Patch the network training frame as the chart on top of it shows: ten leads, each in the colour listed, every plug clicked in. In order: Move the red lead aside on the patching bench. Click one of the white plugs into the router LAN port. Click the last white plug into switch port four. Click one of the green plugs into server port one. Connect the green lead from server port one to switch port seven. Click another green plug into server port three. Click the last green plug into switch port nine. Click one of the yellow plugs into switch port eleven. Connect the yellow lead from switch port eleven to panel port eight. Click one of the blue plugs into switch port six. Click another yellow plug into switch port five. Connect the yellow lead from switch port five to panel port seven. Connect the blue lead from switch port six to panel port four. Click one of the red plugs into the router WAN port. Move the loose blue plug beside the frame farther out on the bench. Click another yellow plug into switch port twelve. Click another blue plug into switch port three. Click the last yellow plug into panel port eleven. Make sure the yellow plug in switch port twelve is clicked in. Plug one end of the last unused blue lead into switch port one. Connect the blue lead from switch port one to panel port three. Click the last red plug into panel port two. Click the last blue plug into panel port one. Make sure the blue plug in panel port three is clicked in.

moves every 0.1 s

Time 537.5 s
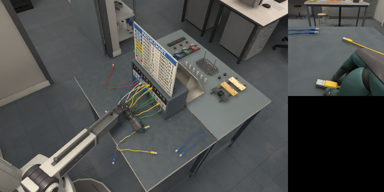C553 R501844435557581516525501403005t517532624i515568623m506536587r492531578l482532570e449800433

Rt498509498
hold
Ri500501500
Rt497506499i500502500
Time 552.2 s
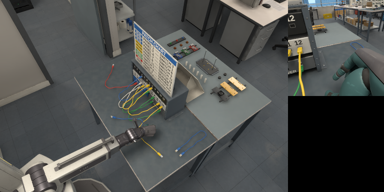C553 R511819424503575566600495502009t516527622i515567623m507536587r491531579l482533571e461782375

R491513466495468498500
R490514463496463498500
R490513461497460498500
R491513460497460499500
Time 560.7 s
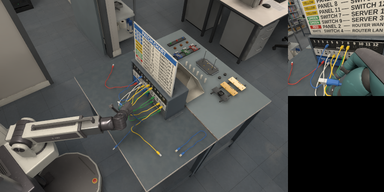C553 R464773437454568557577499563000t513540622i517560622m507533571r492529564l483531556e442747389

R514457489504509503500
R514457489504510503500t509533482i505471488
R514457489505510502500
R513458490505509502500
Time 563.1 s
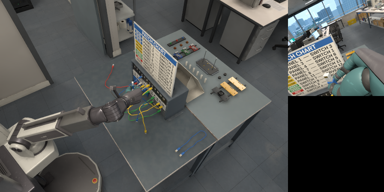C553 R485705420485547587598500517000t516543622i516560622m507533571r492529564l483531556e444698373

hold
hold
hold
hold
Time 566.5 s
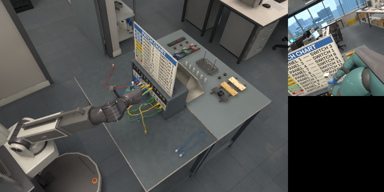C553 R485705420485547587598500517000t515541622i516561622m507533570r492529564l483531556e444698373

hold
hold
hold
hold
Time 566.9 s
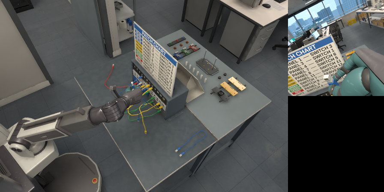C553 R485705420485547587598500517000t514541622i516561622m507533570r492529564l483531556e444698373

hold
hold
R503493492500502500500
R505486484501503500500
R506481478502504500500t507531482
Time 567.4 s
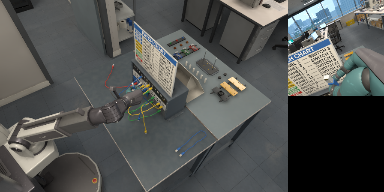C553 R486702416487546588599500515000t513541622i516561622m507533570r492529564l483531556e445696370

R506479475502506500500
R507477473502506500500
R507476473503506500500
R507476473503506500500
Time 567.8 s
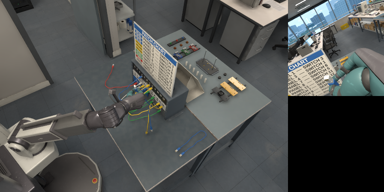C553 R489694406493543590600500508000t513541622i516561622m507533570r492529564l483531556e445689361

R507478473502506500500
R507479474502505500500
R508479475503505500500
R508480475503506500500
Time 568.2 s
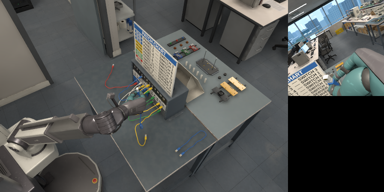C553 R493683392502539592600500498000t514541622i516561622m507533570r492529564l483531556e445682352

R508480475502506500500t506525488i504477492
R508480475502506500500t505516493i502486496l501500500
R509480475503507500500
R509480474503507499500
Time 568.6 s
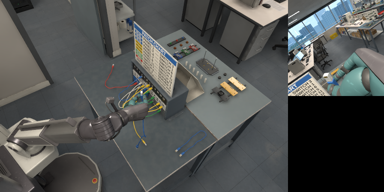C553 R496675382509536593599500490000t516541622i516562622m507533570r492529564l483531556e445675343

R508480474503507499500l500500501
R508481474503507500500
R508481474503507500500
R509480474503507499500t501515494
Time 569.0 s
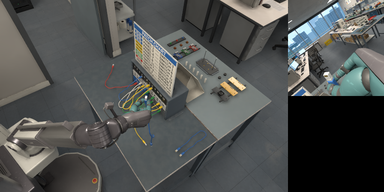C553 R500666369519532593598500480000t516541622i516562622m507533570r492529564l483531556e445669335

R508481475503507499500
R507483477502506499500
R506486482502505499500
R504492491
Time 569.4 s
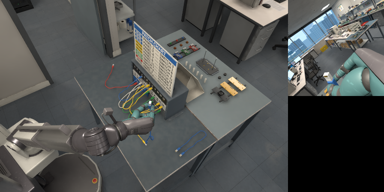C553 R504657357529528592595500470000t516540623i516562622m507533570r492529564l483531556e446663328

R501497499
hold
hold
hold
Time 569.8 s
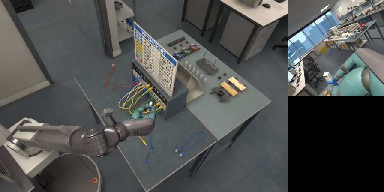C553 R504657356530527591595500469000t516540623i516562622m507533570r492529564l483531556e446663327

hold
R500500503
R500500504t500516493
hold
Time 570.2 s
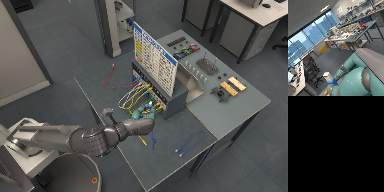C553 R504657356530527591595500469000t516540623i516562622m507533570r492529564l483531556e445663328

hold
hold
hold
hold
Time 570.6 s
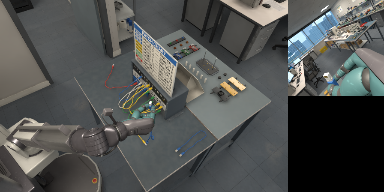C553 R504657357530527591595500469000t515541622i516562622m507533570r492529564l483531556e445663328

hold
hold
hold
hold
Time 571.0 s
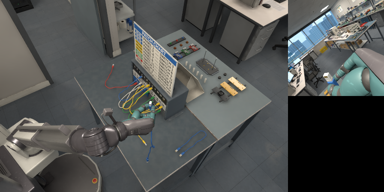C553 R504657357530527591595500469000t515541622i516562622m507533570r492529564l483531556e445663328

hold
hold
hold
hold
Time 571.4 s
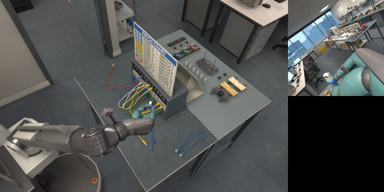C553 R504657357530527591595500469000t515541622i516562622m507533570r492529564l483531556e445663328

hold
hold
hold
hold
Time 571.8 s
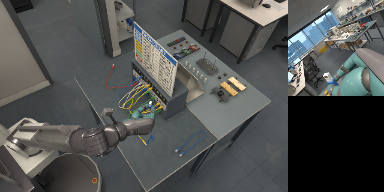C553 R504657357530527591595500469000t515541622i516562622m507533570r492529564l483531556e445663328

hold
hold
hold
hold
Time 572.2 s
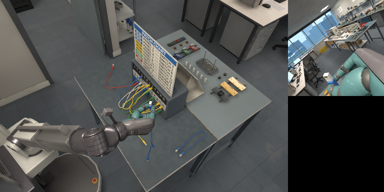C553 R504657357530527591595500469000t515541622i516562622m507533570r492529564l483531556e445663328

hold
hold
hold
hold
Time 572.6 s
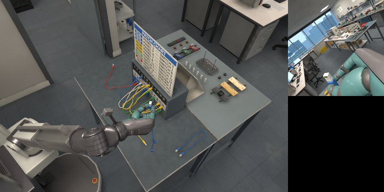C553 R504657357530527591595500469000t515541622i516562622m507533570r492529564l483531556e445663328

hold
hold
hold
hold
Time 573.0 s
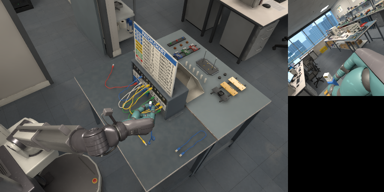C553 R504657357530527591595500469000t515541622i516562622m507533570r492529564l483531556e445663328

hold
hold
hold
hold
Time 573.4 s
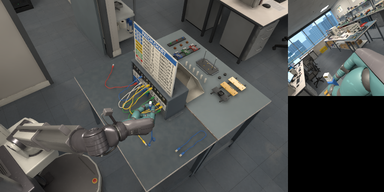C553 R504657357530527591595500469000t515541622i516562622m507533570r492529564l483531556e445663328

Rt500516493i503484496
hold
hold
hold
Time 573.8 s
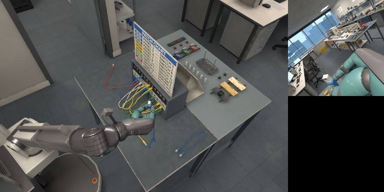C553 R504657357530527591595500469000t514540623i517561622m507533570r492529564l483531556e445663328

hold
Ri501487496
hold
hold
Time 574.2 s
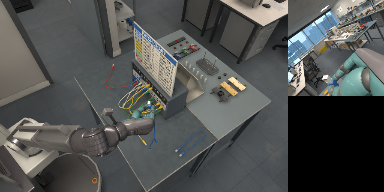C553 R504657357530527591595500469000t514540623i517561622m507533570r492529564l483531556e445663328

hold
Rt503518493
hold
hold
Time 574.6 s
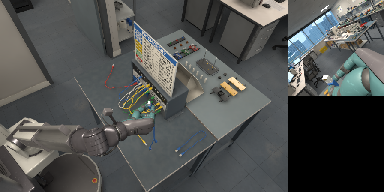C553 R504657357530527591595500469000t514540623i516560622m507533570r492529564l483531556e445663328

hold
hold
hold
hold
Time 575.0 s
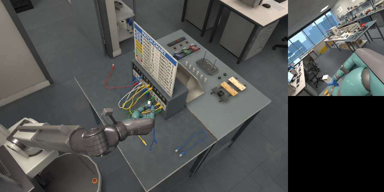C553 R504657357530527591595500469000t514540623i516560622m507533570r492529564l483531556e445663328

hold
hold
hold
Rt504518492
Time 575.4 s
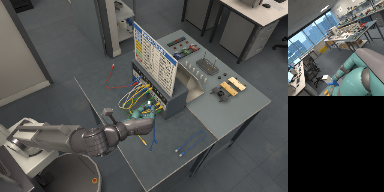C553 R504657357530527591595500469000t514540623i516560622m507533570r492529564l483531556e445663328

hold
hold
hold
hold
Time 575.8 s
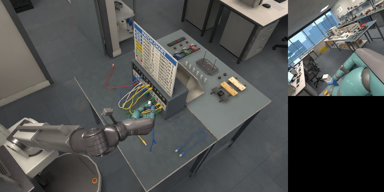C553 R504657357530527591595500469000t515540623i516561622m507533570r492529564l483531556e445663328

hold
B501505500
B504517500
B508531500
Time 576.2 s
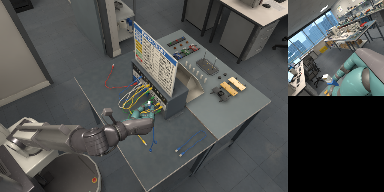C553 R503657358530527592595500469000t515540623i516561622m507533570r492529564l483531556e443663331

B511543500
B512550500
B512550500
B512546500
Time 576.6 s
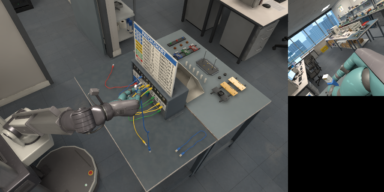C553 R489656378530528591595500469000t515540623i516561622m507533570r492529564l483531556e431663348

B509536500
B505522500
hold
hold
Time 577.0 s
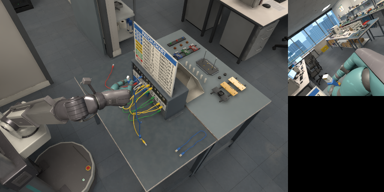C553 R483656386530528591595500469000t515540623i516561622m507533570r492529564l483531556e426663356

hold
hold
hold
hold
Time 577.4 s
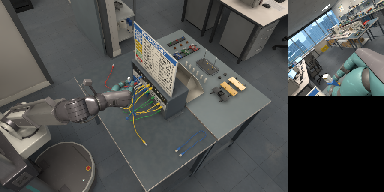C553 R484657386530527591595500469000t515540623i516561622m507533570r492529564l483531556e426663357

hold
hold
hold
hold
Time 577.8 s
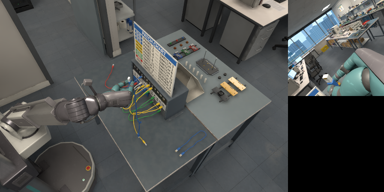C553 R484657385530527591595500469000t515540623i516561622m507533570r492529564l483531556e426663357

R494504516498498500500
R487509530497496501500t504519492i502488497
R481513540496495501500
R479515545495494501500t504520491i502486496
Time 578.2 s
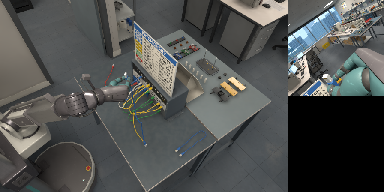C553 R479660396525531592597499474000t515540623i517561622m507533570r492529564l483531556e422665365

R478515547494494501500
R478515547494494501500t504523489i502482494
R478515546494493501500t504525488i503478493
R478515546495493502500t504527486i504475491
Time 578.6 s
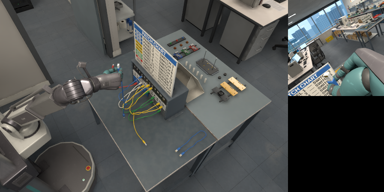C553 R468668416516539591598499483000t516541622i516562622m507533570r492529564l483531556e416669380

R478515546495493502500t504529484i505471489
R478514547495493501500t504532481i505469487
R478513547495494501500
R477513546495494501500t504531482i505469487
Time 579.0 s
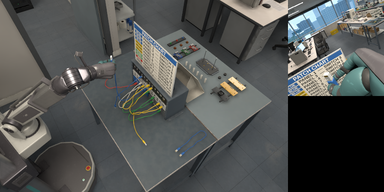C553 R458674436507546589600500492000t516542622i517562622m507533570r492529564l483531556e409672396

R476512546496494500500
R476511546497494500500
R475510546497494500500
R476510546497494500500
